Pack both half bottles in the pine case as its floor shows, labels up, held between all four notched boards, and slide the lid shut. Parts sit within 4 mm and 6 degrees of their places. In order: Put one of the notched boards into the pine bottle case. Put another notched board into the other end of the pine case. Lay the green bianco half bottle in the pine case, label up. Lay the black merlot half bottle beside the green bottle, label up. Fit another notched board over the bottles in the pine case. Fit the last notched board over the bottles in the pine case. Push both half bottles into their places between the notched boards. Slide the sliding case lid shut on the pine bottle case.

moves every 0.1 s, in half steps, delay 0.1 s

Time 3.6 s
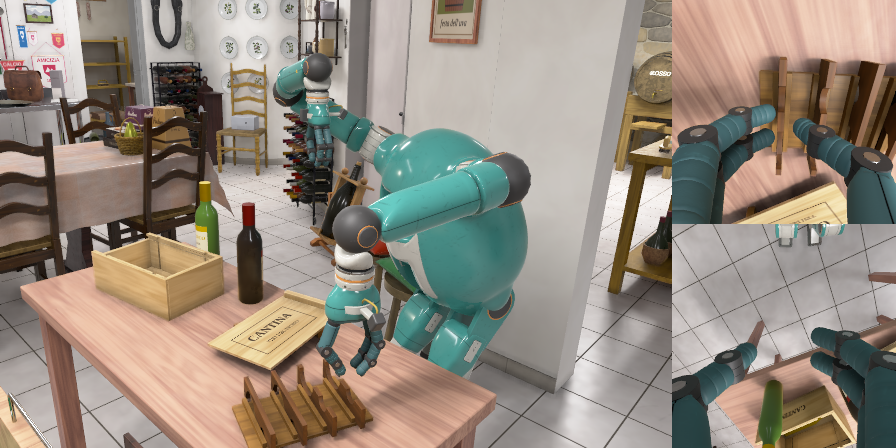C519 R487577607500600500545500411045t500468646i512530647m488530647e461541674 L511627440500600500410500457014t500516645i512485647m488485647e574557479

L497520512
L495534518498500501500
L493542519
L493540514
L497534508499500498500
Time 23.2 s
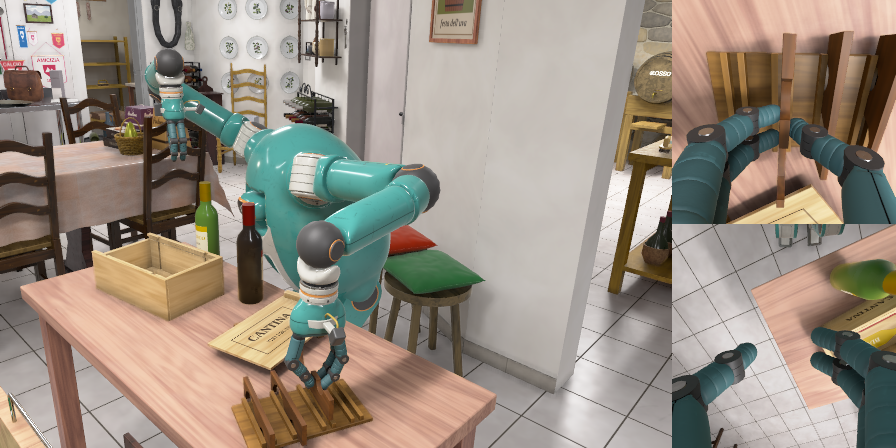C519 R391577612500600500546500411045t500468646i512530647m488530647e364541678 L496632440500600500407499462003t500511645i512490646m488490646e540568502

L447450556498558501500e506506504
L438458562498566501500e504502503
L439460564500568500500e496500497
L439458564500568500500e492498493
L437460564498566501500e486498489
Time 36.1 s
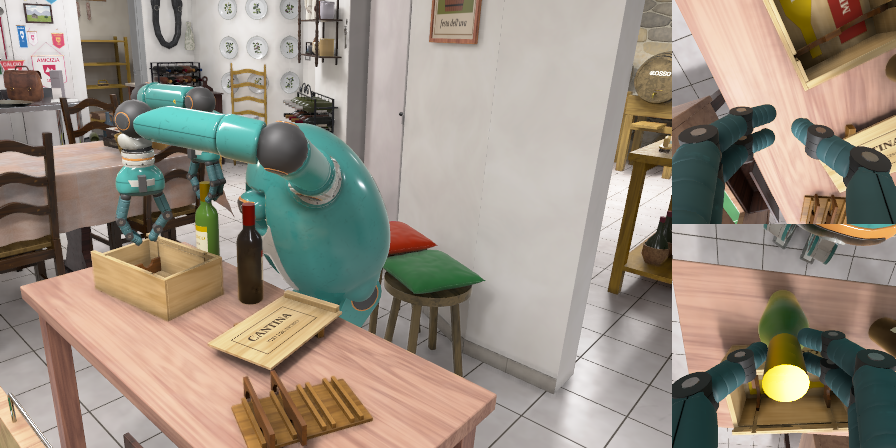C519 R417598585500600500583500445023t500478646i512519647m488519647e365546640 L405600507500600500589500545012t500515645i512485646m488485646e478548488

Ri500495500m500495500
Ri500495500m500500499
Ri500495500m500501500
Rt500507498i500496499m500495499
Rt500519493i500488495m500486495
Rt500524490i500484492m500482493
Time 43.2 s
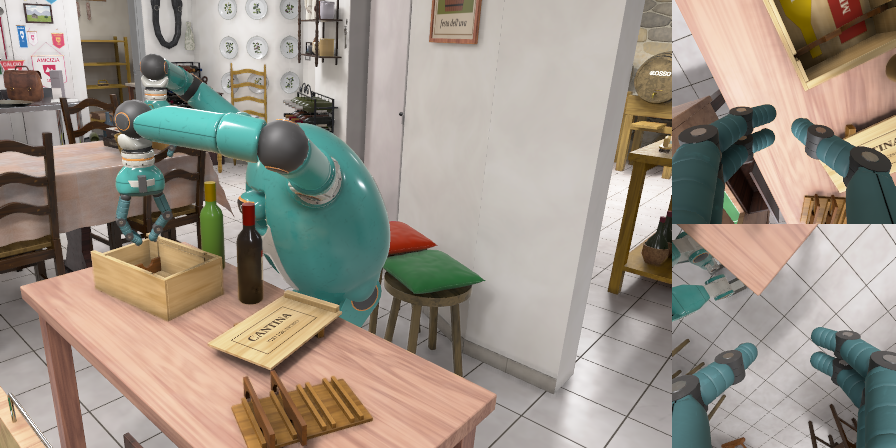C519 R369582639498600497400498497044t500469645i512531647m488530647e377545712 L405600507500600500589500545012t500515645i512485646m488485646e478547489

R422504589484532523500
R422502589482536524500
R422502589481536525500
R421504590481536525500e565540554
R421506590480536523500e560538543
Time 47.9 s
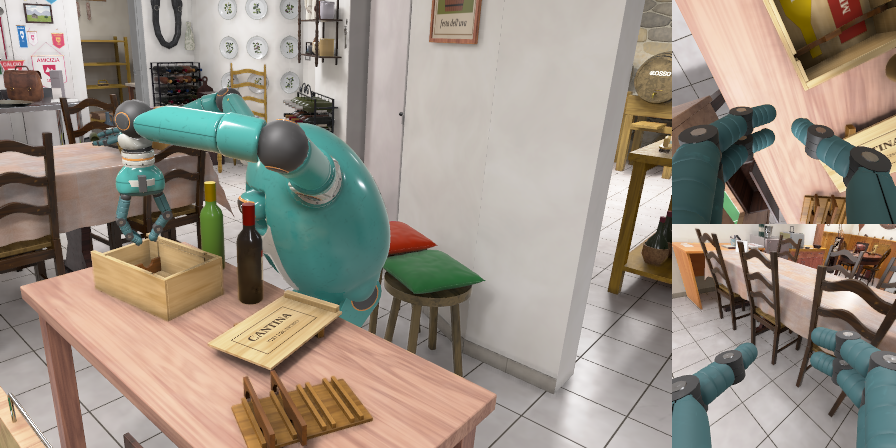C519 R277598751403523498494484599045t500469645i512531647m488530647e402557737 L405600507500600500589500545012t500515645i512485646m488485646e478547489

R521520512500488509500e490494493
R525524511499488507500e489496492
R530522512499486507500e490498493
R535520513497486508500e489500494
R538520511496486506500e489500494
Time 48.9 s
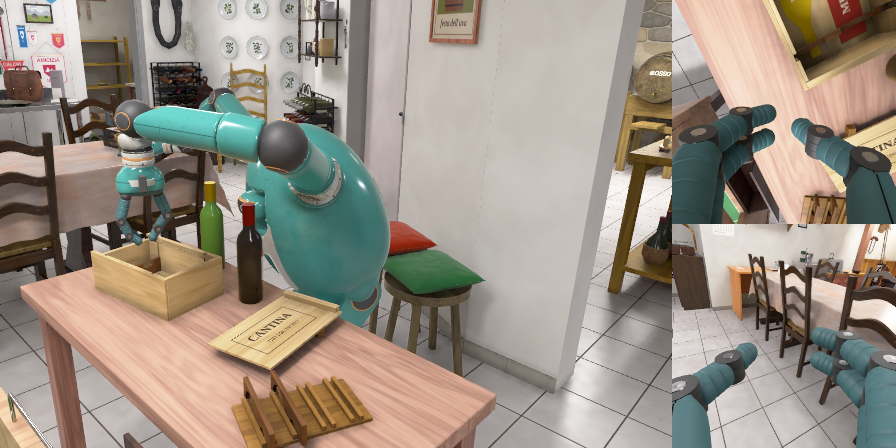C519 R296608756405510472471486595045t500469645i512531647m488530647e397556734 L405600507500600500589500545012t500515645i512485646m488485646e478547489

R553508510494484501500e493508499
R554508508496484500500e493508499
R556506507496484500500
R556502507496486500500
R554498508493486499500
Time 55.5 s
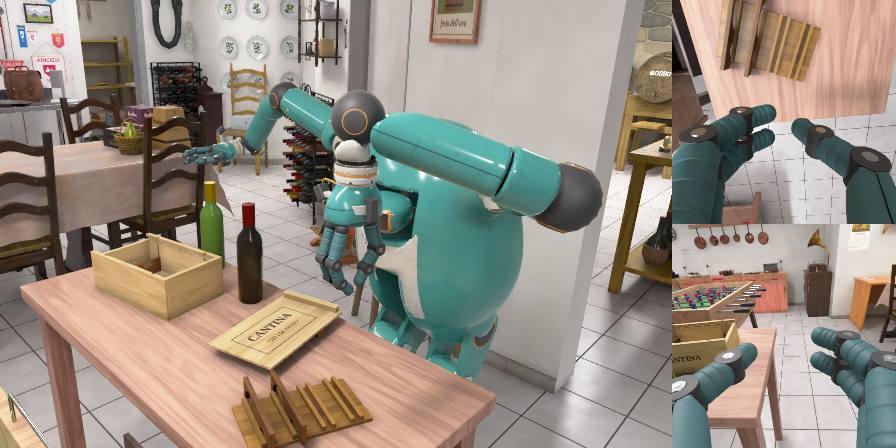C519 R387594664436507424423500564045t500469645i512531647m488530647e460545660 L509586432500600500578500563012t500515645i512485646m488485646e581550429

B487538512
B488537512
B488536512
B489534511
B489533510
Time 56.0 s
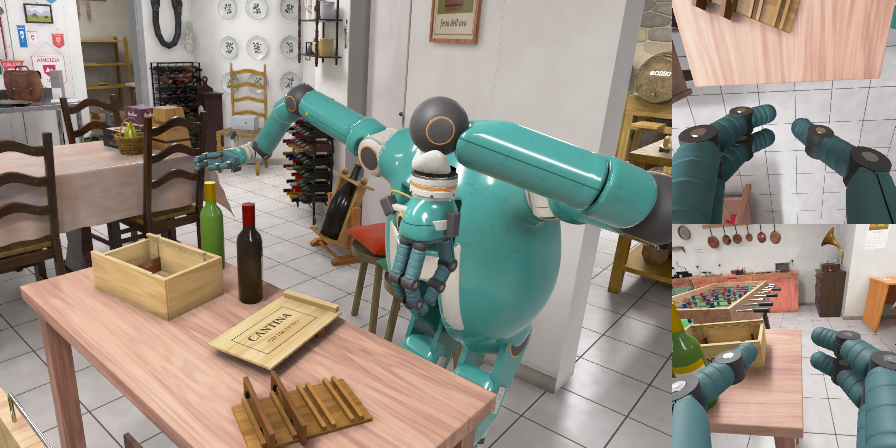C519 R403594643440507420420500560045t500469645i512531647m488530647e474545644 L536586417500600500574500567012t500515645i512485646m488485646e605550419

B489532510
B490531510
B491529510
B491527509
B491526509
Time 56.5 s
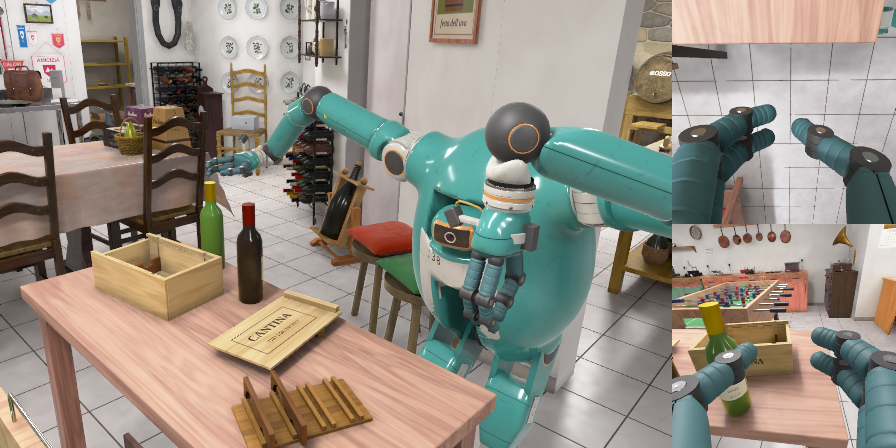C519 R415593628443507418418500557045t500469645i512531647m488530647e486545632 L557586407500600500572500570012t500515645i512485646m488485646e626550411

B492524508
B493522507
B494520506
B494518506
B495516505
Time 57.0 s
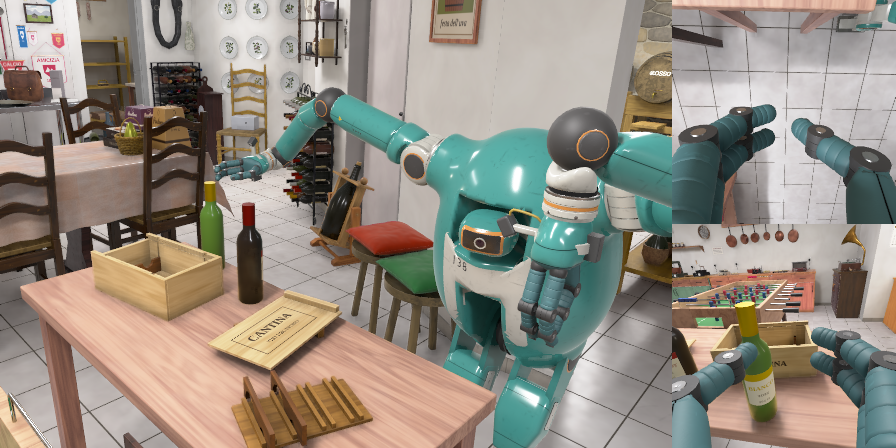C519 R424593617445507417416500555045t500469645i512531647m488530647e496545622 L572586400500600500570500572012t500515645i512485646m488485646e642550406

B496513504
B496511504
B497509503
B498507502
B498505502
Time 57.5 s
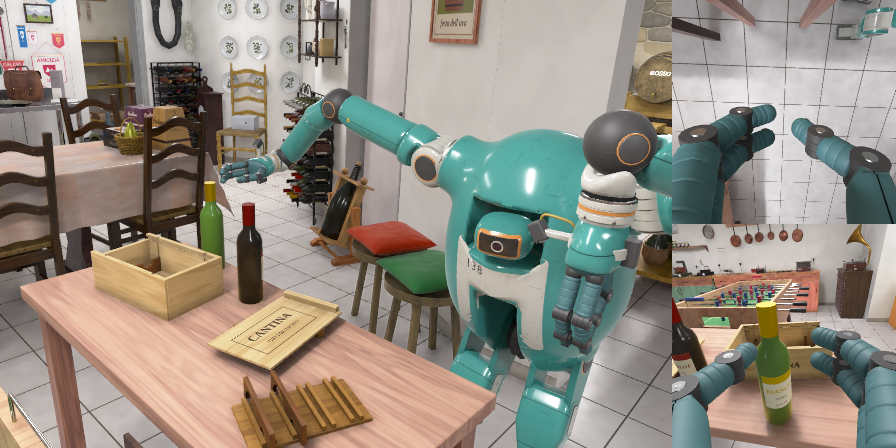C519 R429593611446507416416500554045t500469645i512531647m488530647e501545617 L580586397500600500569500573012t500515645i512485646m488485646e650550404

hold
hold
hold
hold
hold
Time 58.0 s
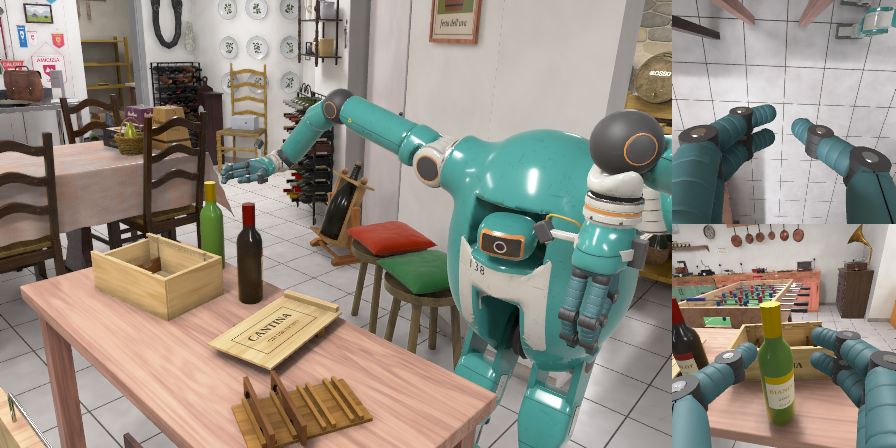C519 R429594611447507416416500554045t500469645i512531647m488530647e502545617 L581586397500600500569500573012t500515645i512485646m488485646e652550403

hold
R509500496
R520502491
R524502489
R522502490
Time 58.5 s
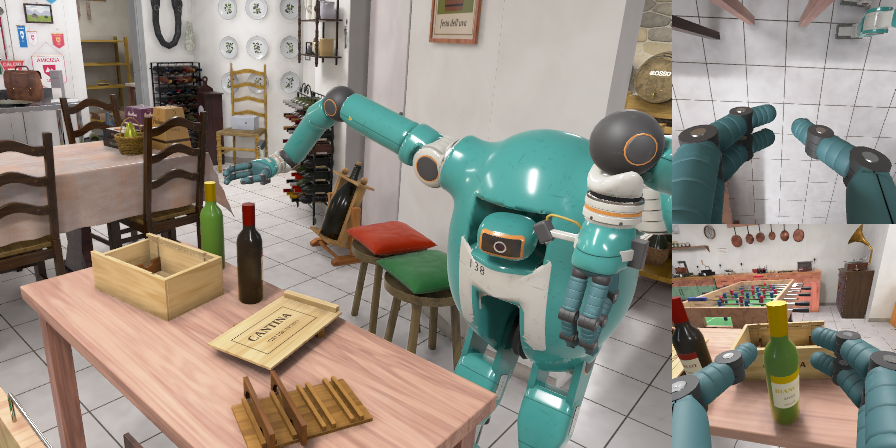C519 R432594609447507416416500554045t500469645i512531647m488530647e502543616 L581586397500600500569500573012t500515645i512485646m488485646e652550403

R513502494
hold
R500500500
hold
R498500496
R492506488500502500500
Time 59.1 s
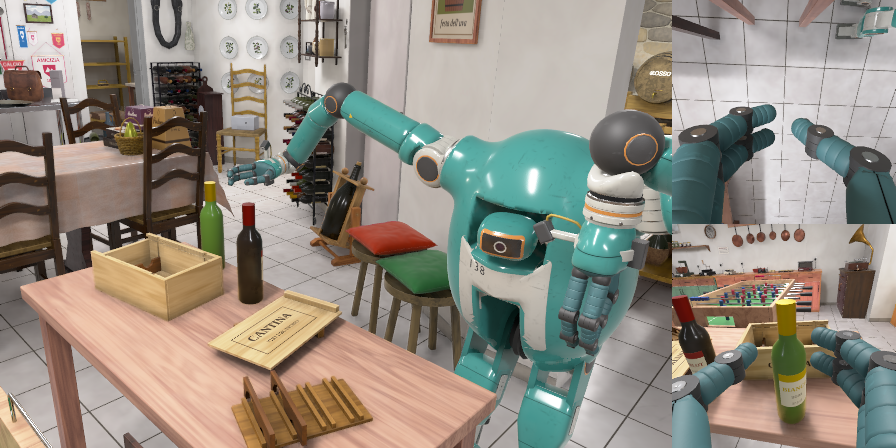C519 R434594608447507416416500554045t500469645i512531647m488530647e502541615 L581586397500600500569500573012t500515645i512485646m488485646e652550403

R485512476
R474520459500504500500
R465524448500504500500
R464522446
R468518451500502500500
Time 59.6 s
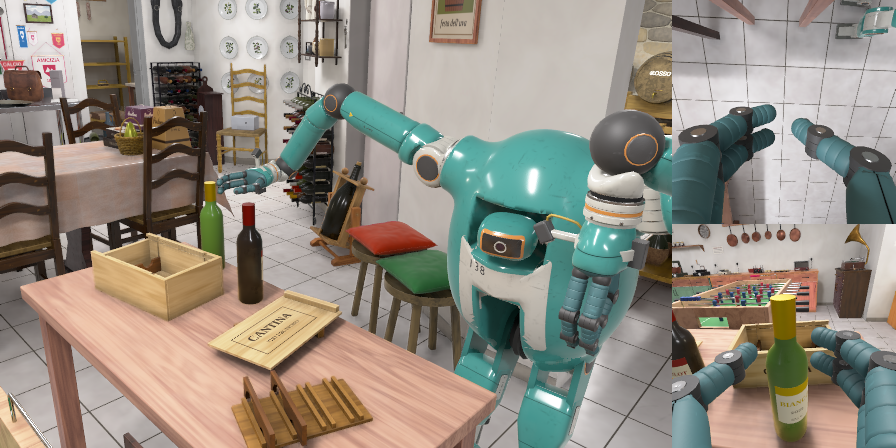C519 R428599599444507417417500556045t500469645i512531647m488530647e502541615 L581586397500600500569500573012t500515645i512485646m488485646e652550403

R475512461
R479508470
R488504484
hold
hold
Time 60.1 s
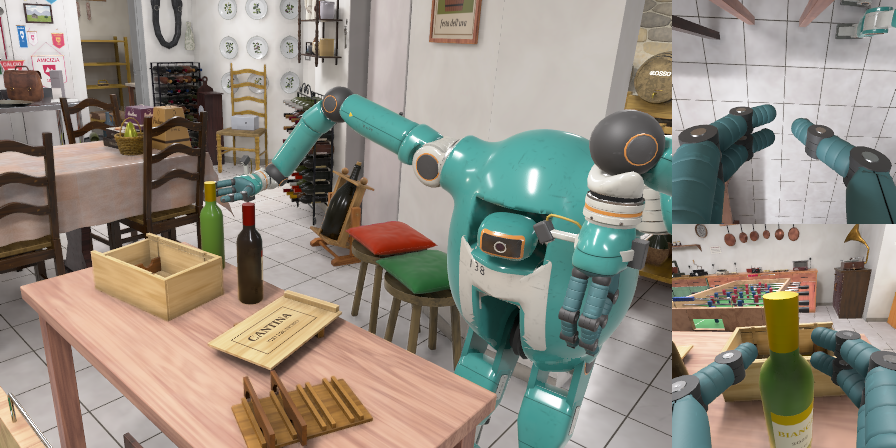C519 R422601591444507418417500557045t500469645i512531647m488530647e501543615 L581586397500600500569500573012t500515645i512485646m488485646e652550403

hold
R497498495t500505500i500495500m500495500
R492498488502500499500
R489498485t500505500i500495500m500495500
R491498486t500505500i500495500m500495500
Rt500505500i500495500m500495500
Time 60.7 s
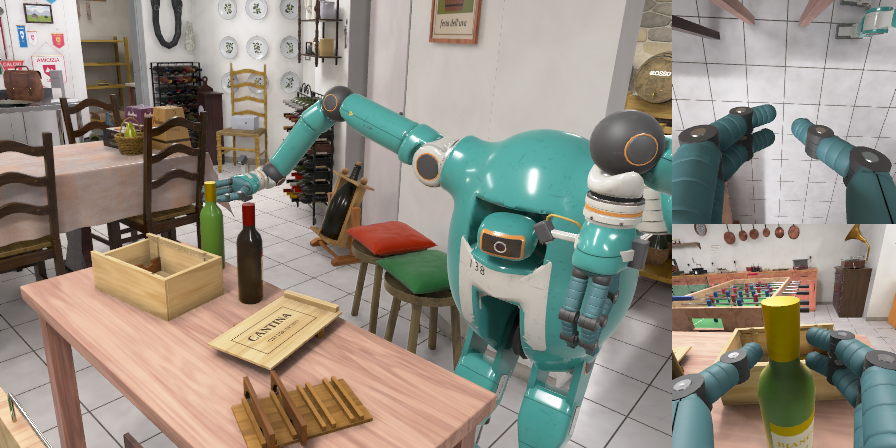C519 R420600588444507418417500557035t500474645i512526647m488525647e501543615 L581586397500600500569500573012t500515645i512485646m488485646e652550403

Rt500505500i500495500m500495500
R500500500t500505500i500495500m500495500
Rt500505500i500495500m500495500
Rt500505499i500496499m500496499
Rt500516493i500488495m500487495
R499498498t500527487i500480491m500479491
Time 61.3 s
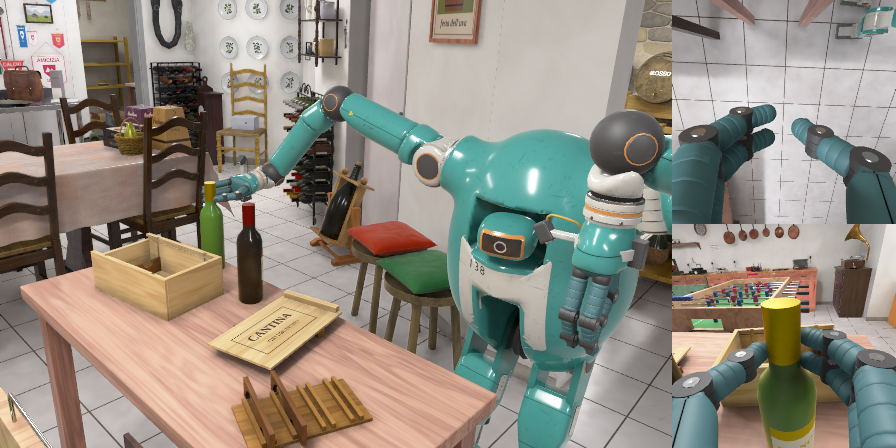C519 R420600588444508418418500557025t500479646i512521647m488521647e501542615 L581586397500600500569500573012t500515645i512485646m488485646e652550403

R499484498t500530484i500477490m500476490
R499466498i500477491m500476490
R494442496
R489426490501504502500
R476414478501508502500
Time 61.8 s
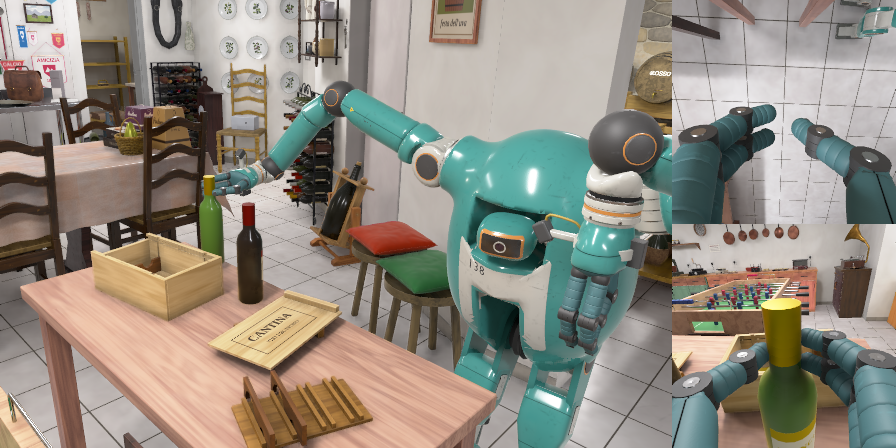C519 R419594587444508418418500557021t500481645i512519646m488520646e502538613 L581586397500600500569500573012t500515645i512485646m488485646e652550403

R463406469501512502500
R449406457501514502500
R439416449501514502500
R426442440500516500500
R415470431500516500500
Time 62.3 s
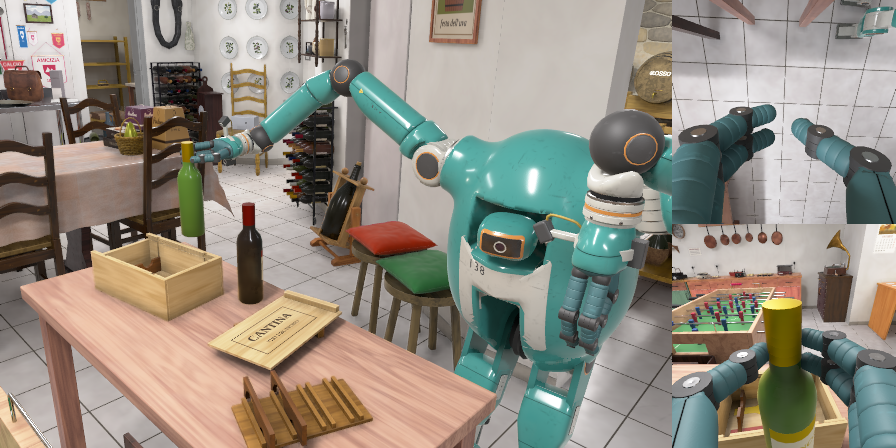C519 R410573580436508424423499564021t500481645i512520646m488520646e507525608 L581586397500600500569500573012t500515645i512485646m488485646e652550403

R413490426501514502500
R413498428501514502500
R428498441501512502500
R445496457501510502500
R454496464499508503500
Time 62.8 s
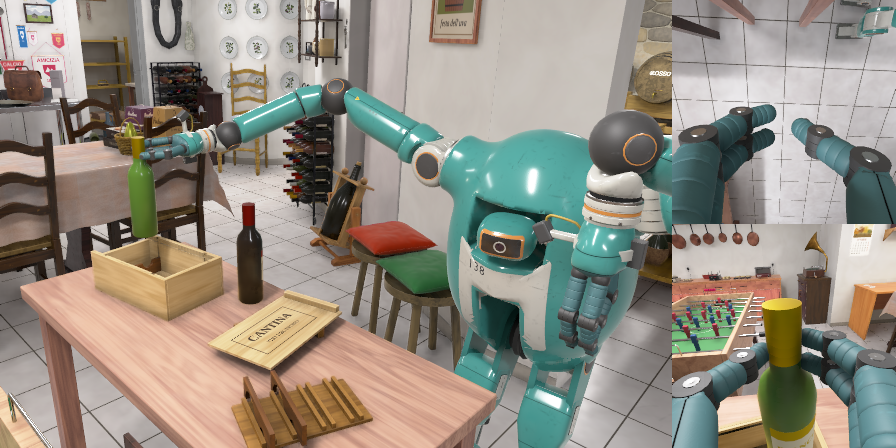C519 R385567560426508434433499574021t500481645i512520646m488520646e499539610 L581586397501600500569500573012t500515645i512485646m488485646e652550403

R462504471499506503500
R473516480501504502500
R485518487
hold
hold
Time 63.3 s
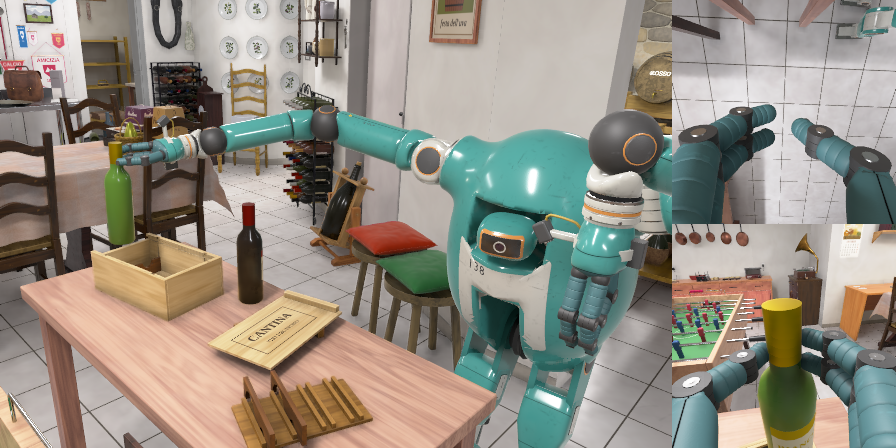C519 R376570554422507437437498578021t500481645i512520646m488520646e494556610 L581586397501600500569500573012t500515645i512485646m488485646e652550403

hold
hold
R499514498
R498532496501500502500
R497548495502502504500
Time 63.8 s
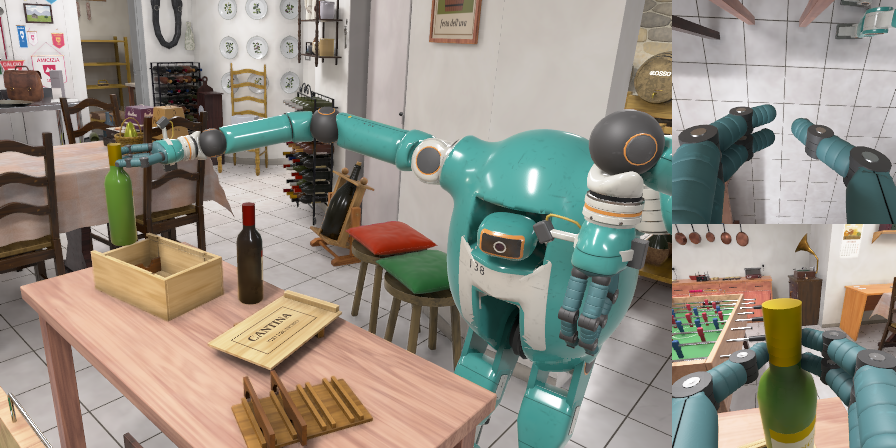C519 R376571554422507437437498578021t500481645i512520646m488520646e493557610 L581586397500600500568500573012t500515645i512485646m488485646e652550403

R496552495501502506500
R496556497503500507500
R498552496503500507500
R503542496503500507500
R506534495503500507500
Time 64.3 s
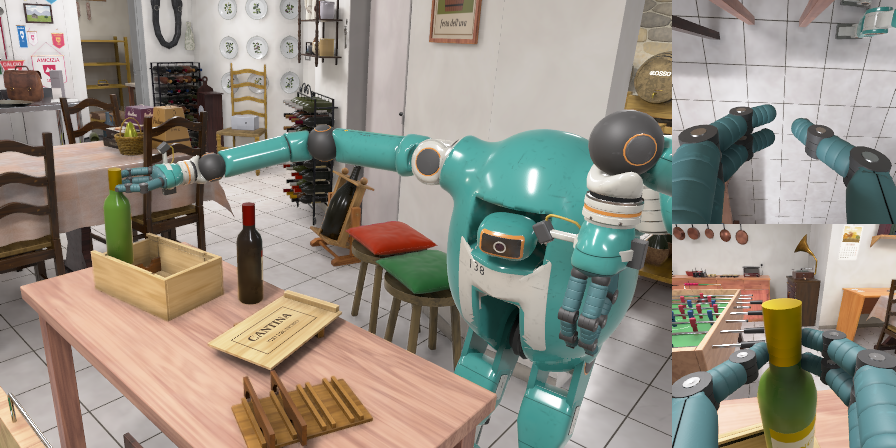C519 R375586553422505438438493578021t500481645i512520646m488520646e492569609 L581586397501600500569500573012t500515645i512485646m488485646e652550403

R514526491508500512500
R521520484510500517500
R532514479514500525500
R539508475518498529500
R543508473520498533500
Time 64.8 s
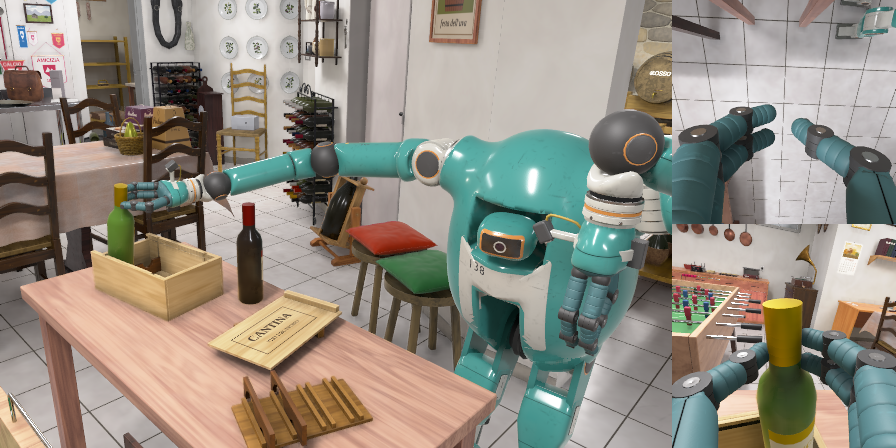C519 R379594549421500439440479577021t500481645i512520646m488520646e495581612 L581586397500600500569500573012t500515645i512485646m488485646e652550403

R543510473520498533500
R540510477521494530500
R536510479523488527500
R533514480525482521500
R527516483527478516500
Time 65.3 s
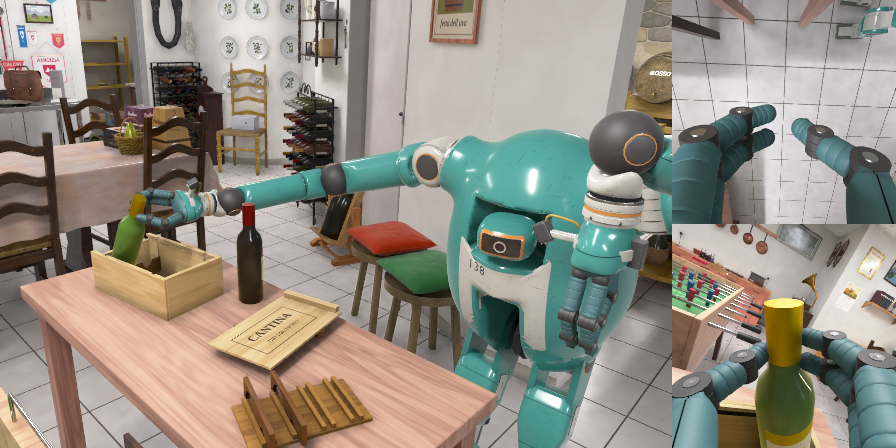C519 R390598543425493434446449567021t500481645i512520646m488519646e500594615 L581586397501600500569500573012t500515645i512485646m488485646e652550403

R523516487528476509500t500528486i500476490
R519514489528476507500
R517514490529476504500
R515516491530476504500
R516514492531478505500
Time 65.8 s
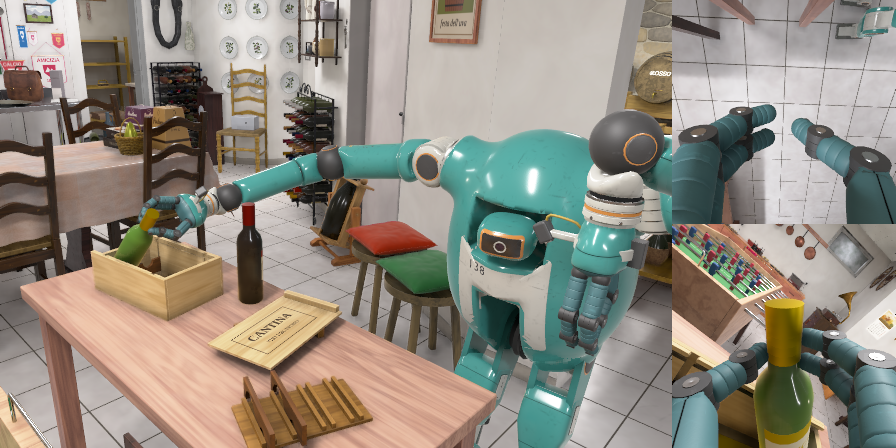C519 R396603539442506419439431539021t500481645i512520646m488519646e497581615 L581586397501600500569500573012t500515645i512485646m488485646e652550403

R516516492531480505500
R515518491532480503500
R514520491532480503500
R514520491532480503500
R512520492533480500500
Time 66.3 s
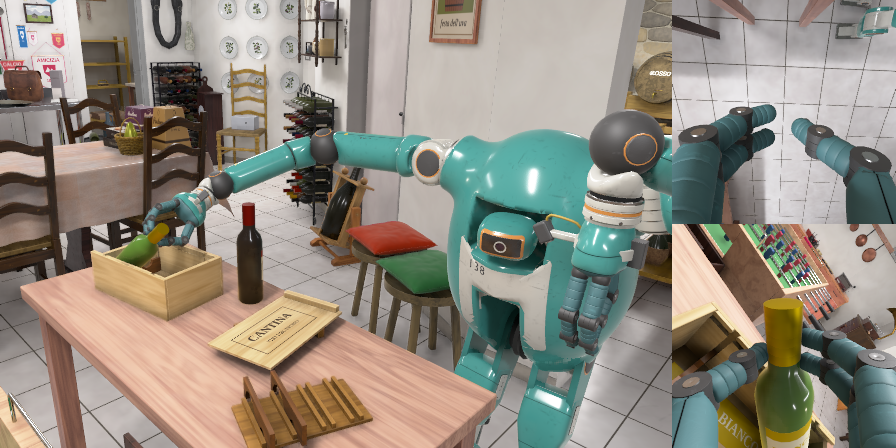C519 R401608536458529414436424505021t500481645i512520646m488519646e493570610 L581586397501600500569500573012t500515645i512485646m488485646e652550403

R512520492535482499500
R510522493535484499500
R510524493535484499500
R508526494533486500500
R506522495530488499500
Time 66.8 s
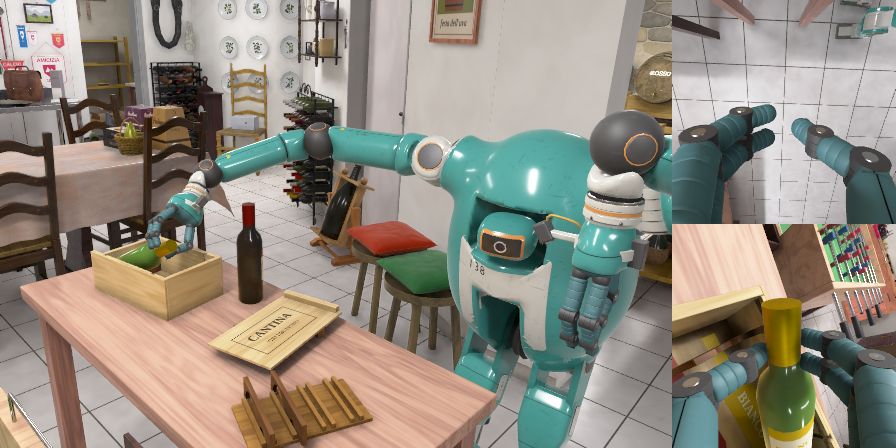C519 R404615533473556422437428471021t500481645i512519646m488519646e489565604 L581586397501600500569500573012t500515645i512485646m488485646e652550403

R503518496524490500500
R503508496513494499500
hold
hold
R502498499500502500500
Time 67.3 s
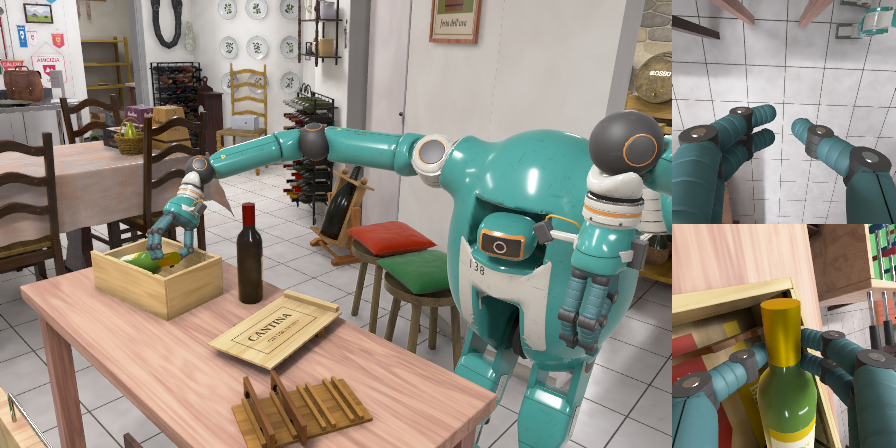C519 R405620532479569431439435454021t500481645i512519646m488519646e486565599 L581586397501600500569500573012t500515645i512485646m488485646e652550403

hold
hold
R499508498509500500500
R497516495520498500500
R498520492526496499500
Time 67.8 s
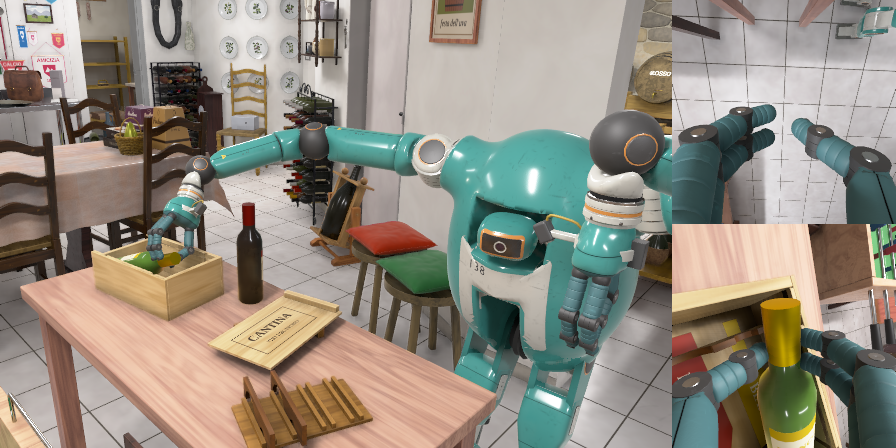C519 R405620532478571433439436453021t500481645i512519646m488519646e486565599 L581586397500600500569500573012t500515645i512485646m488485646e652550403

R499520494529496500500
R502522495529494500500
R503520496530494499500
R501520497529496500500
R499518498526496499500
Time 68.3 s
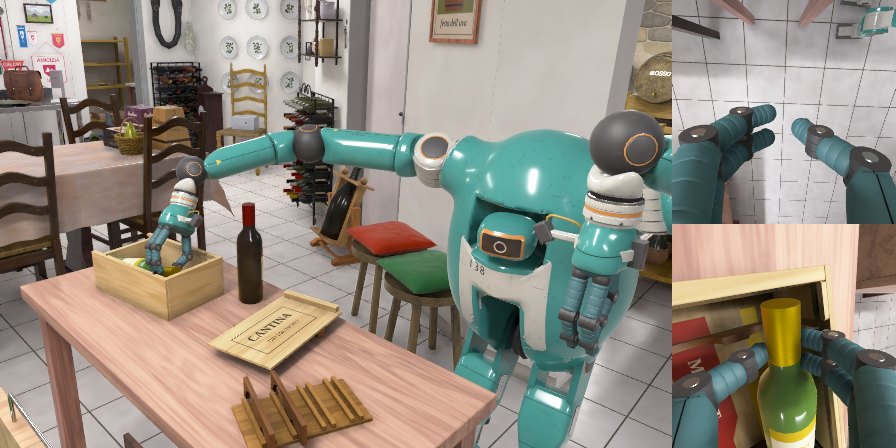C519 R405627531482586452442452435021t500481645i512519646m488519646e483565590 L581586397501600500568500573012t500515645i512485646m488485646e652550403

R499518498522498501500
R497518499518500505500
R498518501512500507500
R500516500508500507500
R501508502503500505500
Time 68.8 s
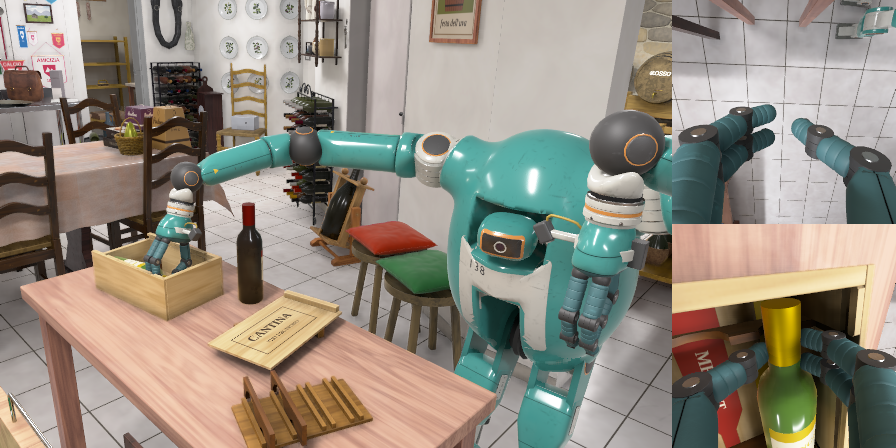C519 R405633530480593469444463426021t500481645i512519646m488519646e481566585 L581586397500600500569500573012t500515645i512485646m488485646e652550403

hold
hold
hold
R500500500t500522490i500483493m500482493
Rt500508497i500494498m500494498
Rt500499500i500501500m500501500
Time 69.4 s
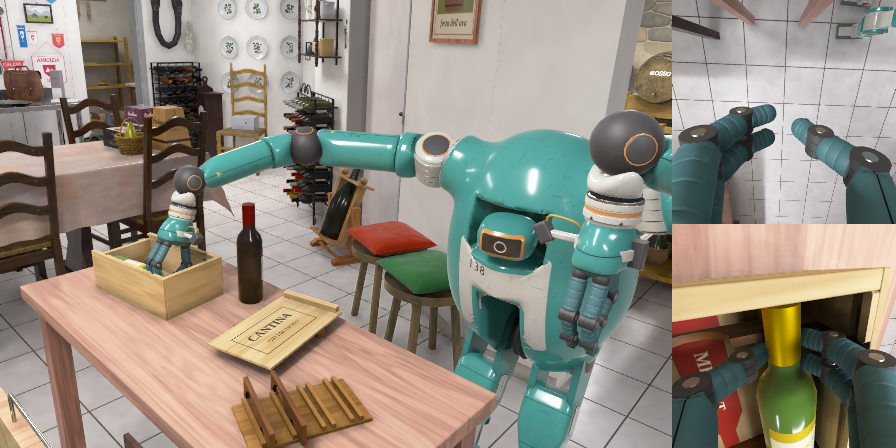C519 R405634531478593470445463425022t500480645i512519646m488519646e481565585 L581586397500600500569500573012t500515645i512485646m488485646e652550403

Rt500498500i500502500m500502500
Rt500497500i500503500m500503500
R503498501
R504488505
R505478506
